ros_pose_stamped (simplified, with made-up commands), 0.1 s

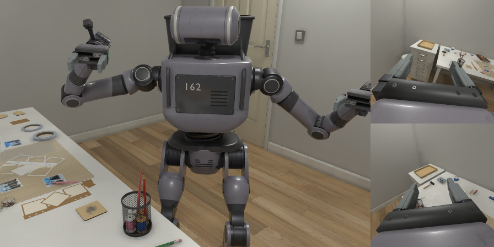R 407 -343 433, 97 12 -22, 14 -99 8, 73. L 384 443 320, 81 -58 -7, -58 -82 3, 94. Camera 1281 35 591, -93 -9 -35, -10 100 0
right_pose: {position: {x: 0.4068, y: -0.3427, z: 0.4325}, orientation: {x: -0.776, y: -0.081, z: -0.625, w: 0.014}}
right_gripper: {position: 0.0730}
left_pose: {position: {x: 0.3844, y: 0.4432, z: 0.3195}, orientation: {x: 0.702, y: -0.212, z: 0.645, w: 0.217}}
left_gripper: {position: 0.0940}

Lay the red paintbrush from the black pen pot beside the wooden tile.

right_pose: {position: {x: 0.4186, y: -0.3273, z: 0.4220}, orientation: {x: -0.790, y: -0.079, z: -0.608, w: 0.012}}
left_pose: {position: {x: 0.3843, y: 0.4431, z: 0.3197}, orientation: {x: 0.701, y: -0.212, z: 0.645, w: 0.217}}
